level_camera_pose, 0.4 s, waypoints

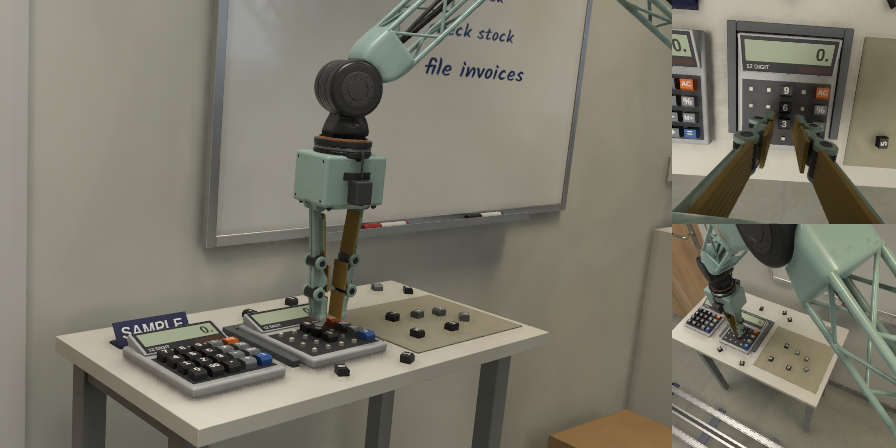R 17 371 1281, -1 100 0, 78 1 62, 28. Base. Camera 1248, 1 19 98, 100 -8 0
R504593570499600500578501562028 B500500500

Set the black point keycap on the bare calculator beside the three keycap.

R486593589500600500600500498028
